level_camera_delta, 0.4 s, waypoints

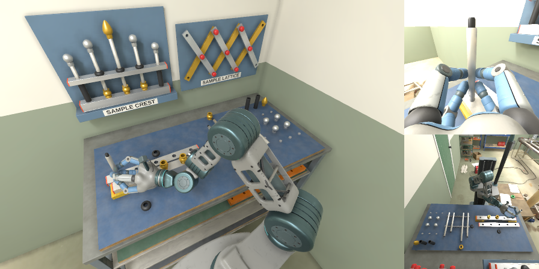R -306 558 389, -97 12 19, 22 70 67, 23, tips 0 -21 157, 22 0 157, 0 22 157, -20 0 157. Base. Head -25 43. Camera 683, 0 68 73, 100 0 0

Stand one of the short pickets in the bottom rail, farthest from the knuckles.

R506499499500500499519t500490501i510500500m500510500r489500500 B500500500
